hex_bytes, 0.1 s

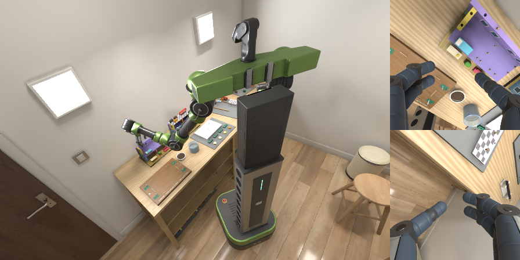R 461 1038 1436, 7 83 56, -5 -55 83, 24, tips 0 -21 145, 12 20 147, -12 20 147. L -552 913 994, 0 100 0, 12 0 99, 58, tips 0 38 145, 12 -37 147, -12 -37 146. Base. Camera 2005, -10 65 75, 99 16 0

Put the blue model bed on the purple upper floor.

800800800800800800D028008008008008008008008008007FD7FC8037FE7FF83D88E800800800800800800800800800800800800
